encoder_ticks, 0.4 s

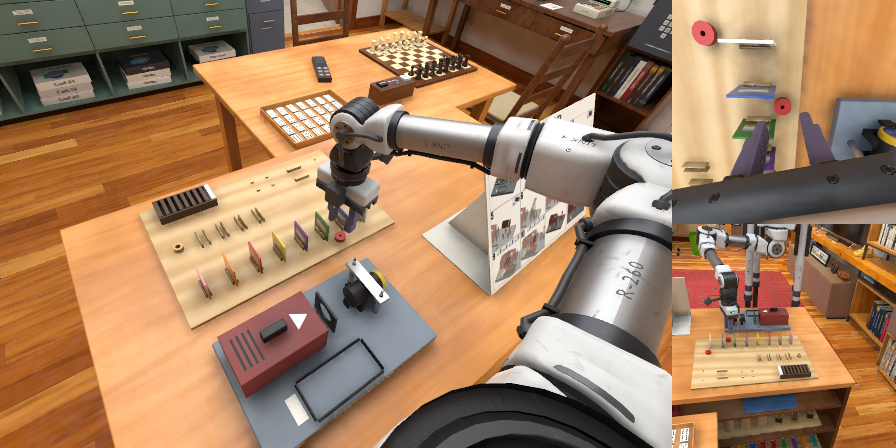R joints 67 98 -103 106 -86 75 -85, 707 -135 75, 0 0 -100, -85 -53 0, 36. Torso joints 665. Base. Camera 289 61 578, 61 -27 -75, -31 -95 9
2815,3167,871,3258,1072,2900,1084,36,665,0,0,2048

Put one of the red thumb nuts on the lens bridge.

2814,3165,866,3250,1075,2895,1180,36,665,0,0,2048
